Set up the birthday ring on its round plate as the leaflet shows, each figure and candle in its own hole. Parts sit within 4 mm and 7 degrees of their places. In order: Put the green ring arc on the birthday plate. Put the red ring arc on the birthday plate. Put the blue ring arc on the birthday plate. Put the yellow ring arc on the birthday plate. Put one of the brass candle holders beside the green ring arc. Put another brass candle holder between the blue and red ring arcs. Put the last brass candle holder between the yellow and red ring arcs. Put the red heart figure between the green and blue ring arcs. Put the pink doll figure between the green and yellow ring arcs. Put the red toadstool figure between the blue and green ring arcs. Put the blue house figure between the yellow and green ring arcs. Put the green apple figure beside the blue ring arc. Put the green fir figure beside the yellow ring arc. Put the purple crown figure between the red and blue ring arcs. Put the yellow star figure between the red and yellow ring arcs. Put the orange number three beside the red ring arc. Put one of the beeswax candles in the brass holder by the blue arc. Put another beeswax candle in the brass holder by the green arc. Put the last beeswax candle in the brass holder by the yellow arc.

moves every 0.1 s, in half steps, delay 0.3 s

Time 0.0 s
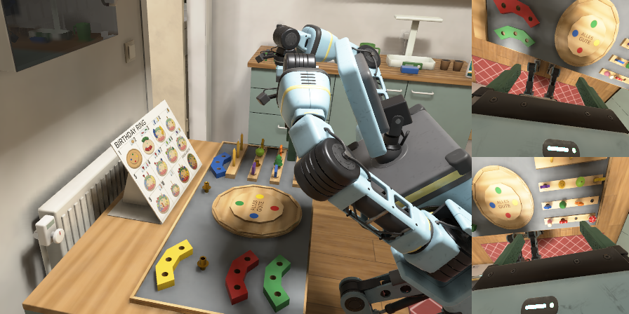C527 R542611591500600500510500599110e613579610 L540611494500600500509500600110e546588424

hold
R500502500 L500502500
Re501494502 Le498496497
Re504486505 L500502500e498488494
R500502500e503478508 Le500482493
Re503476508 Le498482491
Re505472506 Le498480491
R500500500e503472508 Le498480491
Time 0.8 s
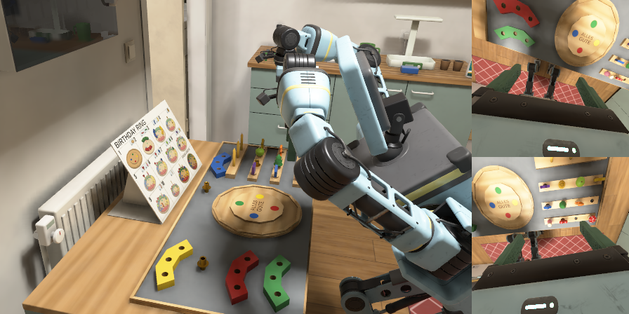C527 R542611591500600500510500599110e614578610 L540611494500600500509500600110e546587423

Re503474508 L500500500e500480493
R500500500e502478506 Le499484496
Re502482503 L500498500e499486496
R500498500 Le500490497
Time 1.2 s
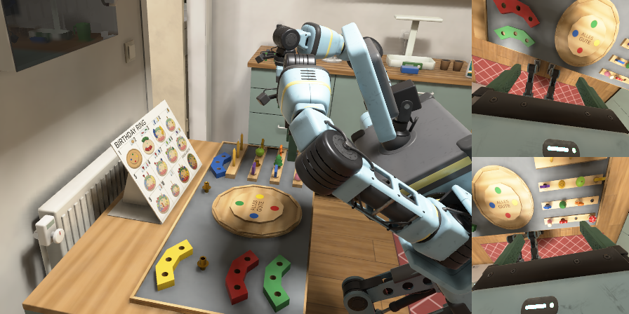C527 R542612591500600501510499599110e615572612 L540612494500600500509500600110e546582421

hold
hold
hold
B501498498
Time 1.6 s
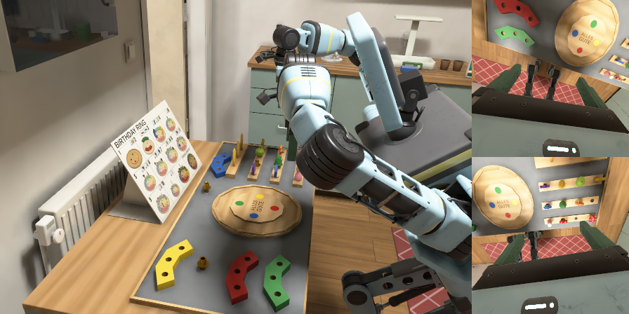C527 R542612591500600500510500600110e615568612 L540611494500600500509500600110e545579420

B504491493
B509483486
B513476480
B515471477
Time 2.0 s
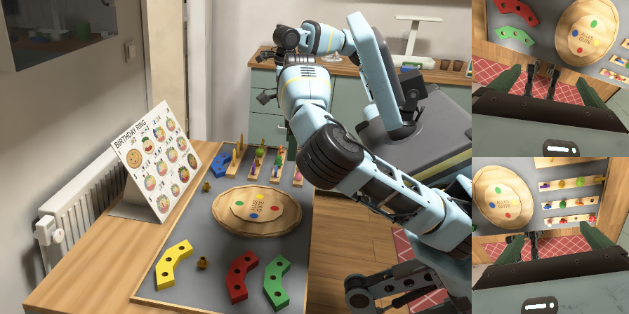C527 R542612591500600500510499599110e615568613 L540611494500600500509500600110e545579421

B515469476
B514471477
B512476480
B509482485
